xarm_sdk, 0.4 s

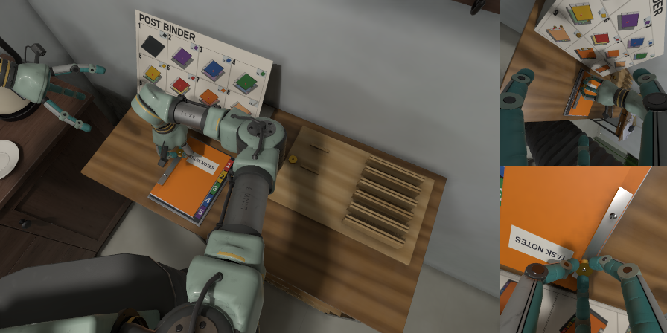R 529 -119 51, -2 -2 -100, 66 75 -2, 17, tips 0 -16 145, 16 8 146, -15 7 145. L 618 65 234, 2 -71 -71, 42 -64 65, 142, tips 0 82 147, 71 -41 147, -71 -41 147. Base. Camera 99 -289 866, 40 -3 -92, -14 -99 -3
right.set_servo_cartesian([529.2, -118.7, 50.8, -178.7, -0.1, 138.6])
right.set_gripper_position(105)
right.move_thumb(0.0, -15.7, 145.2)
right.move_index(15.5, 7.8, 145.9)
right.move_middle(-15.5, 7.4, 144.8)
left.set_servo_cartesian([618.4, 65.4, 234.3, 137.4, 16.3, 18.9])
left.set_gripper_position(850)
left.move_thumb(0.0, 82.0, 146.6)
left.move_index(71.1, -41.1, 146.5)
left.move_middle(-71.1, -41.0, 146.5)
base.move(0.0, 0.0, 0.0)

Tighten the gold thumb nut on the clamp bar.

right.set_servo_cartesian([529.4, -118.2, 50.3, -178.5, 0.0, 131.9])
right.set_gripper_position(16)
right.move_thumb(-1.0, 3.5, 134.5)
right.move_index(-12.8, -2.4, 127.9)
right.move_middle(6.5, -8.0, 129.0)
left.set_servo_cartesian([618.4, 65.5, 234.3, 137.6, 16.3, 18.9])
base.move(0.1, 0.1, 0.0)
